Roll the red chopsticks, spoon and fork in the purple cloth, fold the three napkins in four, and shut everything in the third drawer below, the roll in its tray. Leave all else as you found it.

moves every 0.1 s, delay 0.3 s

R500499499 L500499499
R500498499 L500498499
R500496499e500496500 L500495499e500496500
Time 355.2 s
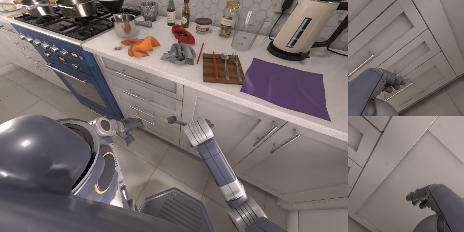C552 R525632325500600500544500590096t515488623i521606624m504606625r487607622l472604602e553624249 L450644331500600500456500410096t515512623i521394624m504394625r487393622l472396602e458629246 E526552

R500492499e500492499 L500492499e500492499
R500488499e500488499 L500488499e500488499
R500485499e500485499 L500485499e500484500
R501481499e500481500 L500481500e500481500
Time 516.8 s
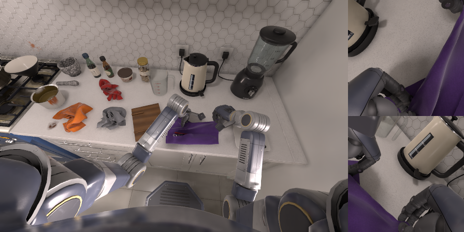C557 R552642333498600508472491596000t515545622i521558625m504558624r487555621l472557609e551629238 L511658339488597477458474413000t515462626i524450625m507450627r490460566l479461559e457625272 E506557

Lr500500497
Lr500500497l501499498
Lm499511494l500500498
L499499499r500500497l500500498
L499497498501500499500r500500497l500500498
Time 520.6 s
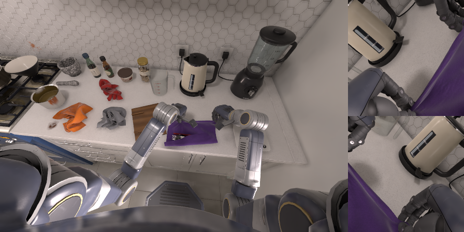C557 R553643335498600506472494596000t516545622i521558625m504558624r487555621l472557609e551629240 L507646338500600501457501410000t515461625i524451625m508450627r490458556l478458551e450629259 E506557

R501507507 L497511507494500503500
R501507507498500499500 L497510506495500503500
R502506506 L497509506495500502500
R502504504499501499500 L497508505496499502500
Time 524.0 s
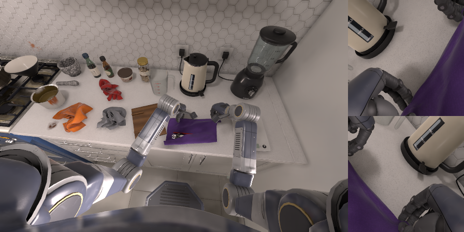C557 R553649341500600500472501596000t516546622i521559625m504558624r487555621l472557609e552629248 L506654344494599488457487411010t515465624i524441625m506441625r490460565l479461560e454626267 E506557

hold
hold
Lt500503500i500497500m500497500
L500498499
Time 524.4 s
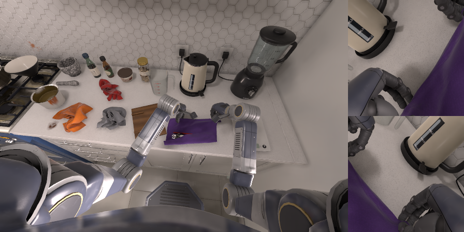C557 R553649341500600500472501596000t516546622i521559625m504558624r487555621l472557609e552629248 L506654344494599488457487411019t515470624i524437625m506436625r490460565l479461560e454626267 E506557

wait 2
Lt500503500i500497500m500497500
L499498498
L498496498501500500500t500504500i500496500m500496500
L498493497502500499500
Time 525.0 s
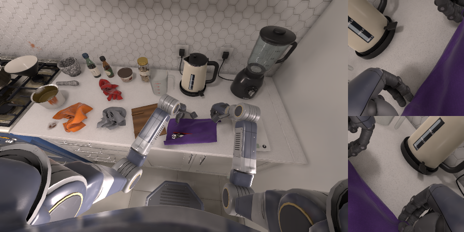C557 R553649341500600500472501596000t516546622i521559625m504558624r487555621l472557609e552629248 L506654344494599488457487411024t515473624i524434625m506434625r490460565l479461560e454626268 E506557

L498491496502500499500t500505500i500496500m500496500
L497489495503500499500
L497487495503500499500t501504500i500496500m500496500
L496487494503500499500i500498500
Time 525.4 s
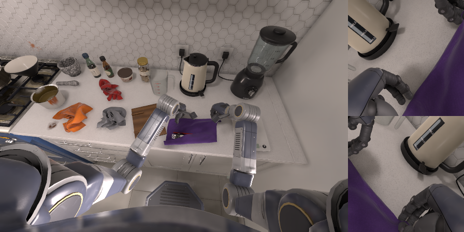C557 R553649341500600500472501596000t516546622i521559625m504558624r487555621l472557609e552629248 L505652343495599490457488410033t514477624i524429625m506429625r490460566l479461560e454627267 E506557

L495488491503500499500t500502500i500498500
L492490487502500498500
L489491483502500498500t500502500i500498500m500499500
L487491479502500499500
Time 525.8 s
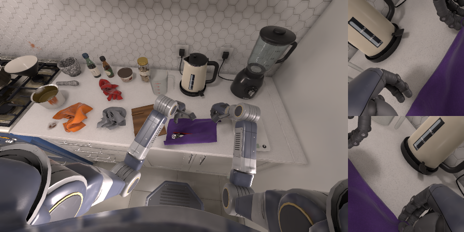C557 R553649341500600500472501596000t516546622i521559625m504558624r487555621l472557609e552629248 L504647341497600494457493410041t515481624i524425625m506425625r490460566l479461560e453627265 E506557

L486491477502500500500m500499500
L487492478502500499500
L488493481
L491495486501500500500
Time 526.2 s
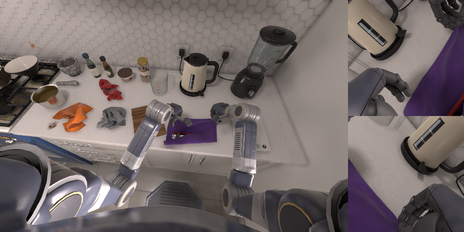C557 R553649341500600500472501596000t516546622i521559625m504558624r487555621l472557609e552629248 L499643334499600497457497410044t515483624i524424625m506424625r490460566l479461560e450629258 E506557

L494497491
hold
hold
hold
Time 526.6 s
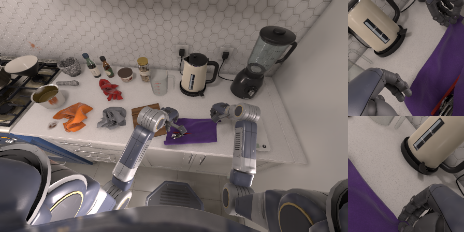C557 R553649341500600500472501596000t516546622i521559625m504558624r487555621l472557609e552629248 L495640327500600500457500410045t515483624i524423625m506424625r490460566l479461560e446629249 E506557

L499500497500499500500t500499500i500501500m500501500
L498501495499497500500m500499500
L498502492497495500500t500495500i499503500m500502500l500500499
L497503490496493501500t500498500i500502500l501500500
